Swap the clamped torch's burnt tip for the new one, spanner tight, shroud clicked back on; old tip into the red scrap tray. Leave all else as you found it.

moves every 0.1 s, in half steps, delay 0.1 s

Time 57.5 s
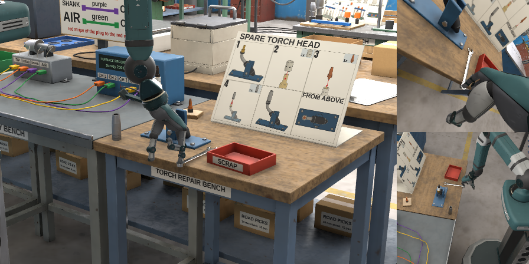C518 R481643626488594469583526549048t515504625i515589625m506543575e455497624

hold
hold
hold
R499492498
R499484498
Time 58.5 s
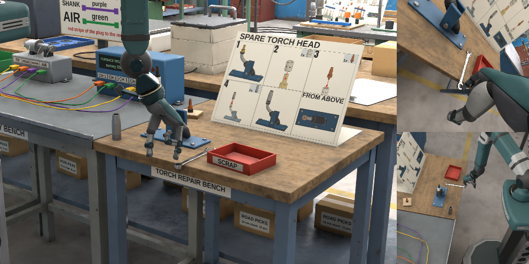C518 R480639626493593465579527555035t515512625i515579626m506543575e454493625

R507494522476440485500t500509500i500488500
R506494525470426480500t500509500i500494500
R503494528466420478500t500510500i500495500
R505494526465424477500t500502499i500495499m500500499
R504496522467434480500t500503500i500498500
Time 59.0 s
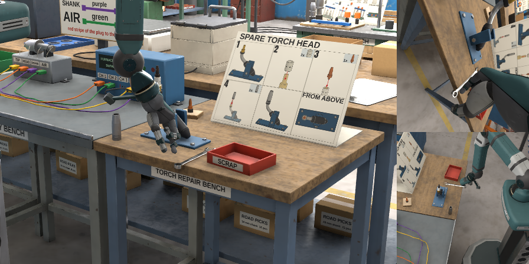C518 R484637631536579450539536585017t515524625i515568625m506543574e453495632

R505496516475450484500t500504499i500496499
R504496512482466489500t501509498i501492498m500500498
R502498506490482493500t500501500i500501500m500500501
Rm500500501
Ri499505501
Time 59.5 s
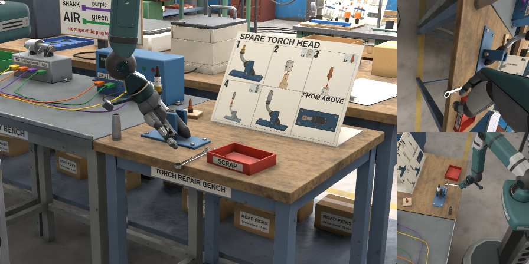C518 R485635634557567452519546587012t515527624i516566625m506543574e453496635

hold
B499500500
B491500500
B475500500
B460500500
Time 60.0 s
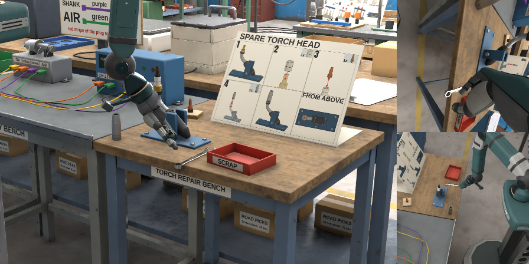C518 R484636631556567451519547586014t515526624i515567625m506543574e452496631

B451500500
B451500499
B459500499
B475500500
hold
